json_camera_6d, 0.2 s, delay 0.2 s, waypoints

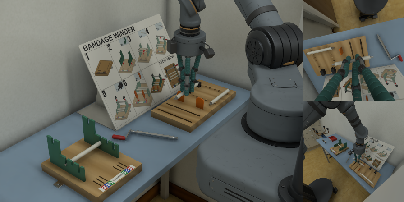R 119 -40 1394, 0 87 50, -14 50 -86, 19. Base. Camera 766, 0 -87 -49
{"arm": {"position": [0.119, -0.040, 1.394], "rotation": [0.990, 0.068, -0.123, -0.140, 0.496, -0.857], "gripper": 0.019}, "base": [0.000, 0.000, 0.000]}

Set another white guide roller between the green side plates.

{"arm": {"position": [0.054, -0.001, 1.328], "rotation": [0.989, 0.075, -0.124, -0.145, 0.490, -0.860], "gripper": 0.000}, "base": [0.000, 0.000, 0.000]}
